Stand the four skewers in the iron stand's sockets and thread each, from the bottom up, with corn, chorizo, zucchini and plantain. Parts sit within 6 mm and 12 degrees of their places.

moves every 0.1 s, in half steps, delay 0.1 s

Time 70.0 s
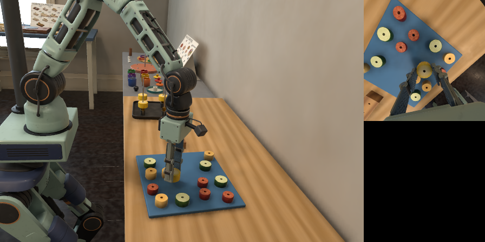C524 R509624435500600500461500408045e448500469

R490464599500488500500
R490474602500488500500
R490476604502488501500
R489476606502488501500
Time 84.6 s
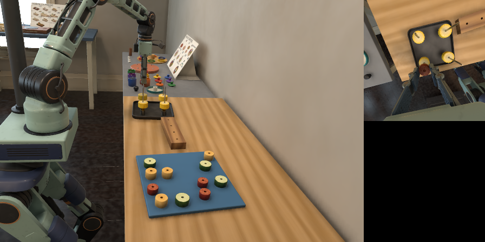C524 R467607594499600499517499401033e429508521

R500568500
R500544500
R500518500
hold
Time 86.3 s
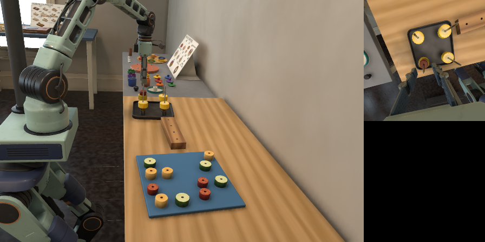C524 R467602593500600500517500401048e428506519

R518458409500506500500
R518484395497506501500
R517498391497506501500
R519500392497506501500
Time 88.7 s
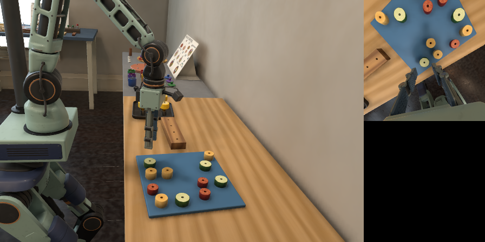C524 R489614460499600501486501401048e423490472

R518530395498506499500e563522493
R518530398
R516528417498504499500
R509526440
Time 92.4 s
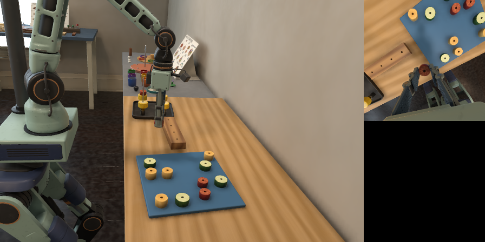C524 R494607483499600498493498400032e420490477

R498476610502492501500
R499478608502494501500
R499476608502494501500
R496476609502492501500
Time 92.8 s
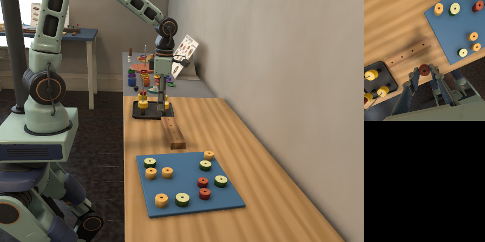C524 R494601510500600499499499400032e421491481

R497476612502492501500
R498478610501492498500e515512547
R498480610501492498500
R498480610502492501500
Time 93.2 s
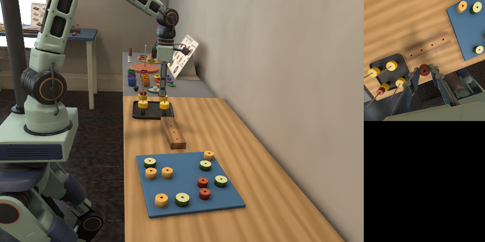C524 R493596532500600499504499400032e424493490

R499482608502492501500
R498486610503492499500
R497494612501494498500
R499498613500494500500
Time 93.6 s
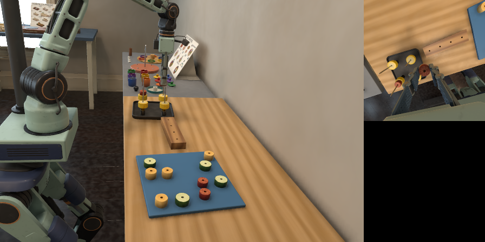C524 R493592556500600499510499401032e429498501

R499502613502494501500
R500502611503494499500
R498502610503494499500
R497508598503496499500
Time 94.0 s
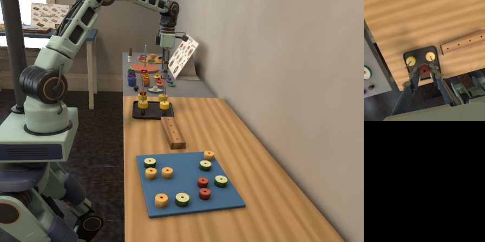C524 R493592581499600498514498401032e436508517

R500520573
R501518545
R502508519
R500500504
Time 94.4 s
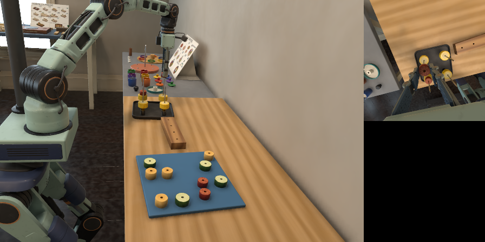C524 R492595598500600498516499401032e440520528

hold
hold
R501516498
R499534497
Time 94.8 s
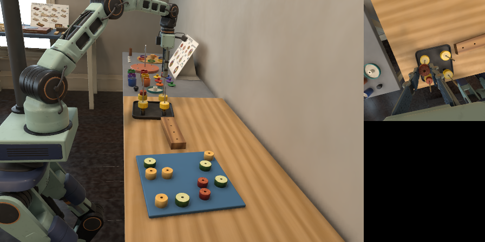C524 R492596598500600499516499401032e440520528

R498550499
R500562500
R500574500
R500582500
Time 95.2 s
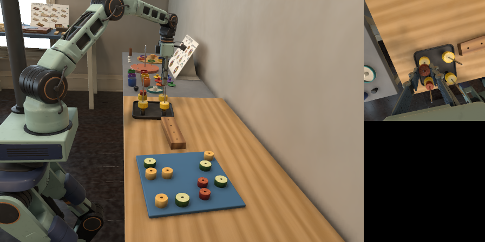C524 R492608598500600499516499401032e440521529

R500568500
R500542500
R500518500
R500506500500498500500
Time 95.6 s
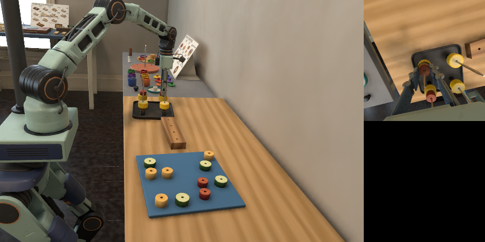C524 R492620598500600499516499401032e441524531

hold
hold
R500506500500500500516
hold
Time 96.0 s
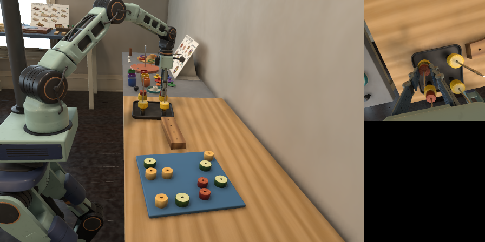C524 R492620598500600499517499401032e442524531

hold
R501498498
R501492498
R500470500
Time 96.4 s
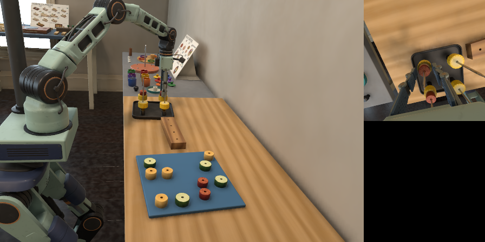C524 R492621598500600499517499401048e442524531

R500442500
R501414498
R503402490
R509408467500498500500
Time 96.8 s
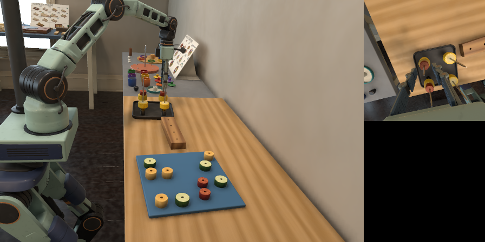C524 R492606597500600500517500401048e440521529

R516422439500494500500
R523454416499492502500
R526480401497490501500
R527496398497490501500
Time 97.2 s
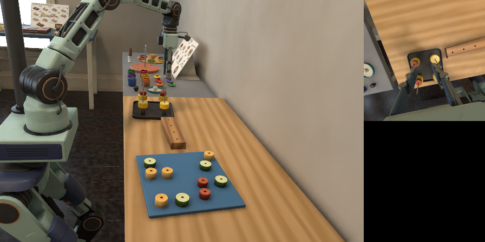C524 R496592583500600500522500402048e439512519

R527500398500490500500
R526502395500490500500e487468449
R526504395497488501500e489474455
R527510399497488501500
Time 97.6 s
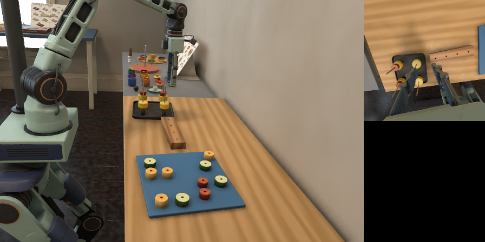C524 R502592560500600500529500404048e436503506

R527516398498488499500
R526522395500488500500
R527522399500486500500
R528524400497486501500
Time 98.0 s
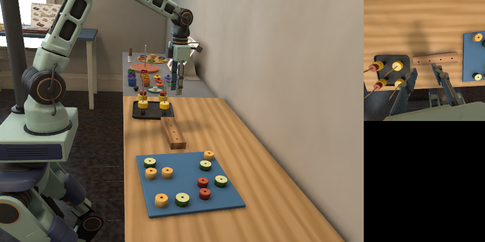C524 R507596540500600500537500407048e435498496

R527524399497488501500
R526526397498488499500
R527526399500488500500
R527528399500488500500
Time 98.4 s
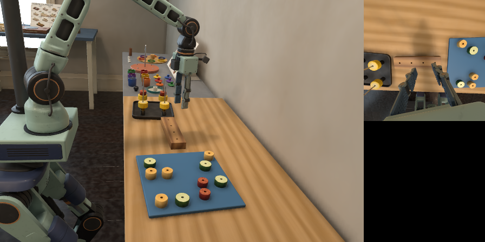C524 R514602515500600500548500412048e437497489

R528528400498486499500
R527526399498486499500
R527526399498488499500
R527528399498488499500
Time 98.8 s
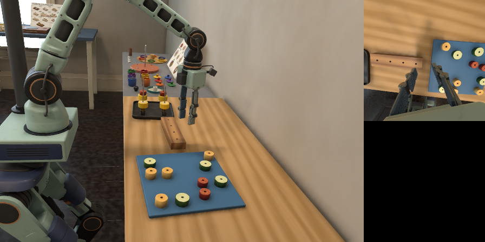C524 R519608492499600500557500418048e441498483

R527528399500488500500
R527528398500488500500
R527526399498490499500
R527526399498490499500
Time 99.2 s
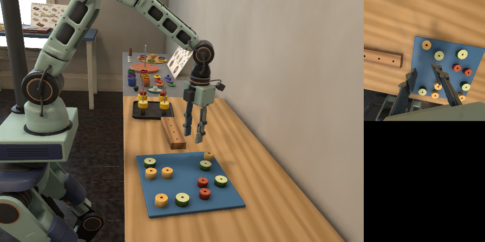C524 R525614470499600500564501423048e448501476

R527528399498490499500
R526530401498490499500e537526469
R525530403498492499500e538530467
R520528423500494500500e533526469
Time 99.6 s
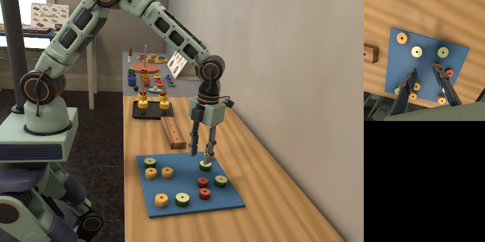C524 R531620448499600500570501428048e456506469

R515526443
R508514470499498497500
R502504492
R500498500498500499500
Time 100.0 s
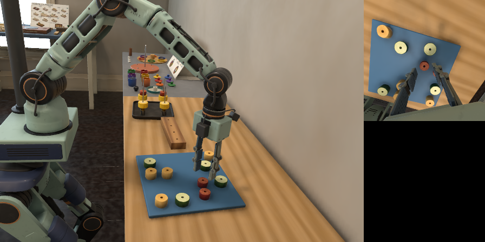C524 R534625438499600501571501430048e462511463

hold
hold
R499522502
R500542500
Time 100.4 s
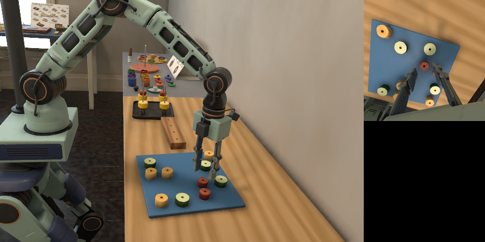C524 R534625438499600500571500430048e462511463

R500546500
R500536500
R500518500
hold
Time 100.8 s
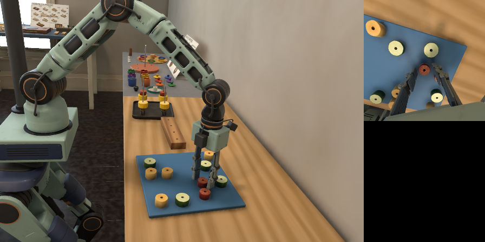C524 R533634438499600500571501430048e465514463

R500500500
hold
R500500500500500500479
hold
hold
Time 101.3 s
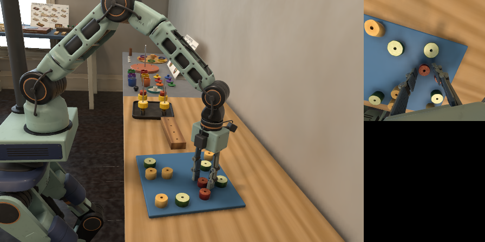C524 R533634438499600500571500430048e466514462

hold
hold
hold
R500494500
R499470502500500500490
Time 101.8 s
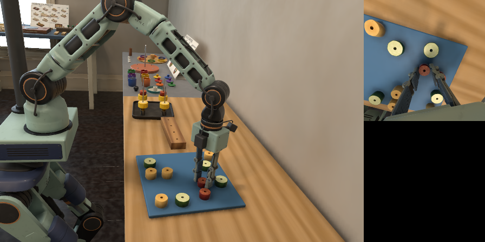C524 R533634438499600500571500430033e466514462

R497442507
R485430531500504500500
R473432560500510500500
R461450581500512500500
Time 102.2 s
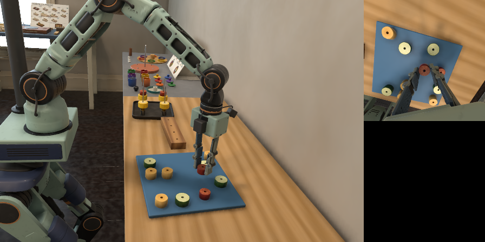C524 R531622443500600500570500428033e460509465

R455466592499512502500
R453474597501512503500
R452474599501512503500
R451476596502514501500
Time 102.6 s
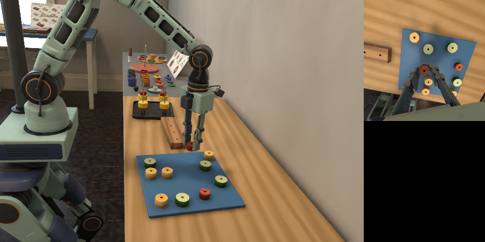C524 R522614463500600499563499422033e448500473

R454476595502514501500
R454476595502514501500
R452474599501514503500
R452474599501516503500
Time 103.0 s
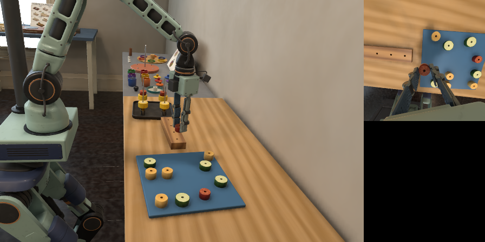C524 R513609481500600499555499416033e436495478

R455474598502516501500
R453476597502514501500
R451476596500514500500
R452476599500516500500
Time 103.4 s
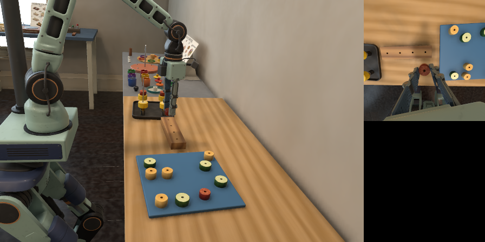C524 R501603506500600499544499410033e427492481

R452476599502516501500
R454476595502514501500
R453476597502514501500
R453478597502514501500
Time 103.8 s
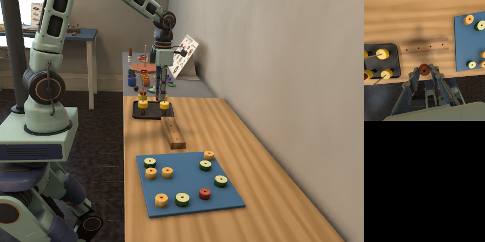C524 R490597527500600499533499406033e423491484

R452478599501514503500
R453480597502512501500
R452484599502512501500
R451492601502512501500
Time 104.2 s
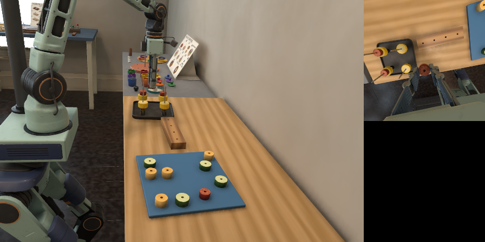C524 R480593549500600499523499403033e422492489

R454500595502510501500
R462510577500506500500e501514543
R474518554
R486514529
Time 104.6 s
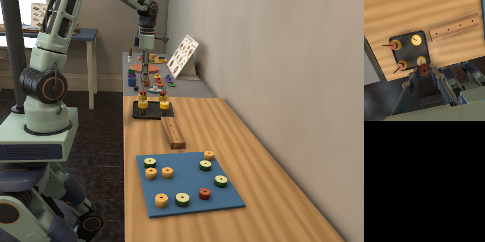C524 R471594567500600498517498401033e423495499

hold
hold
R501500498502500501500
hold
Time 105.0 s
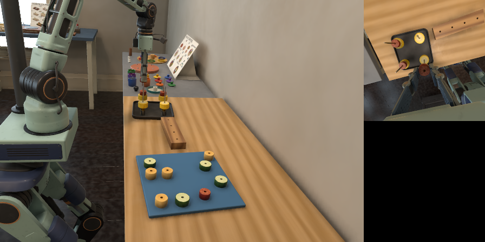C524 R470595569500600499517499401033e424496501

hold
R500516500
R500534500
R500550500
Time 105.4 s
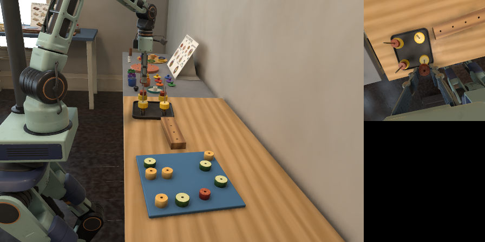C524 R470596569499600499517499401033e424496501

R500560500
R500574500
R500582500
R500566500
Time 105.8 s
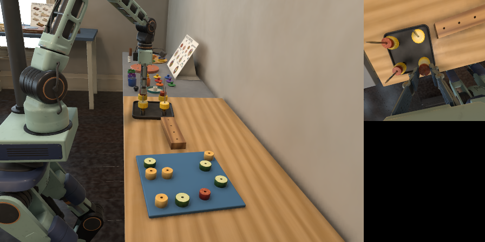C524 R470612569499600499517499401033e427499505

R501542498
R501520498
hold
hold
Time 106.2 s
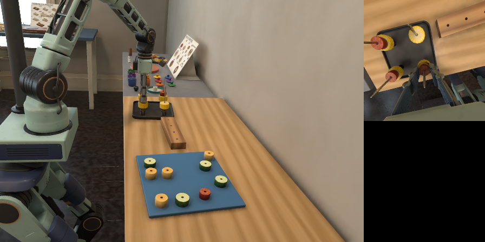C524 R470620569500600499517500401033e429501509

R500502500500500500515
hold
hold
hold
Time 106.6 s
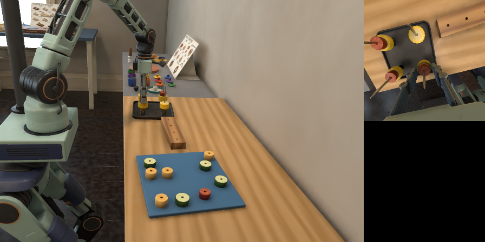C524 R470620569500600499517500401045e429501508

R500484500
R500456500
R499424497
R500404496
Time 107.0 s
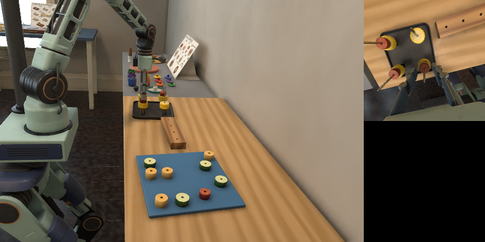C524 R470614569500600500517500401048e428500507

R510400478
R524416451
R534444425
R540478408
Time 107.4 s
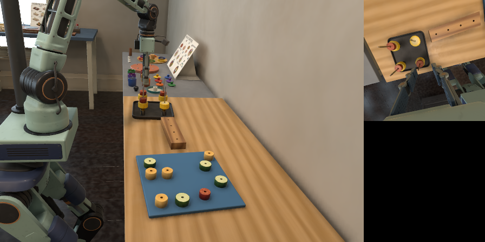C524 R473594562500600500517500401048e423495497

R544502399
R545514402
R545518402
R544520401
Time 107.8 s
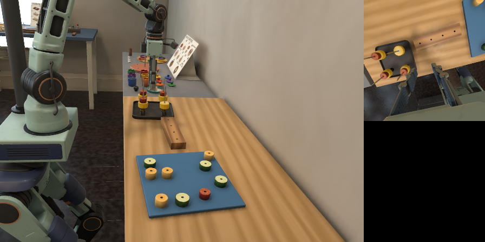C524 R483594540499600500517500401048e421492488

R544522401
R544524401
R544524401
R544522404
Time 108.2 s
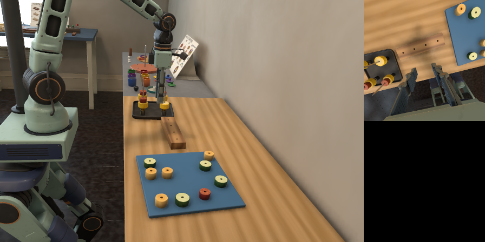C524 R492599518499600500517501401048e422491483

R543524403
R544524399
R544524399
R545524402
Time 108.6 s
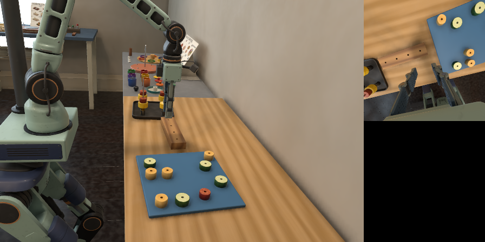C524 R502605496499600500517501401048e426492480

R545524402
R544524401
R544524401
R544524399
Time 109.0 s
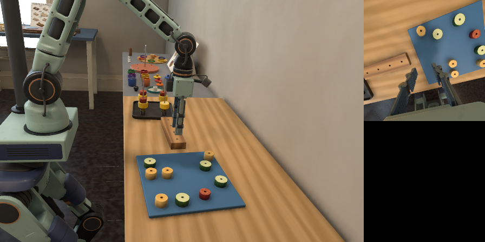C524 R510609478499600500517501401048e435494478

R545524402e549522486
R543524403
R544524401
R544524401
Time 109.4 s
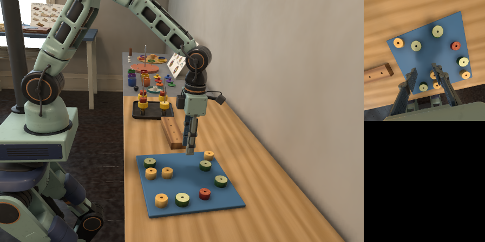C524 R520615456499600501517501401048e447500473

R544526401
R542528405
R537528414
R530526433
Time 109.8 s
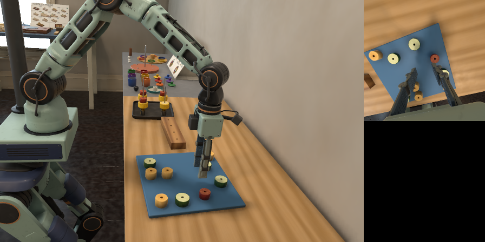C524 R530621432499600501517501401048e459508465

R519518460497502496500
R508508484
hold
R500500500
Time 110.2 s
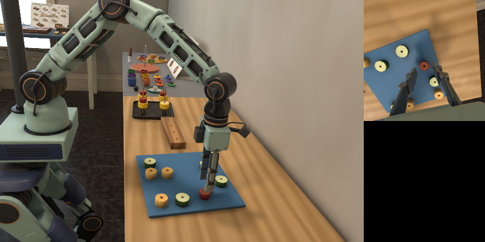C524 R534625424500600500516500401048e465514460

R500500500500500500500
hold
hold
R500522500
R502544501
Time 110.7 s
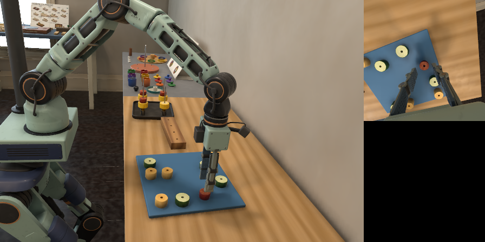C524 R534625424500600500516500401048e465513460

R502546501
R500534500
R500518500
R500506500
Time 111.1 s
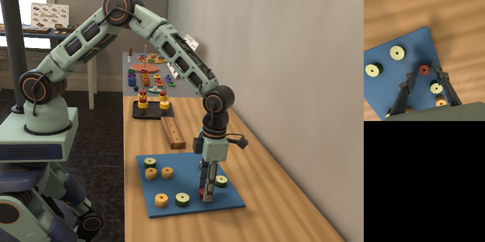C524 R534633424500600500516500401048e468517459

hold
hold
R500500500500500500479
hold
hold
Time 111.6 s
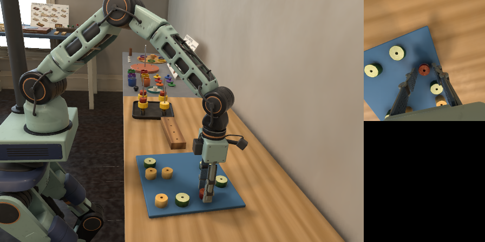C524 R534634424500600500516500401048e468517459

hold
hold
hold
R500496500
R499472502500500500490
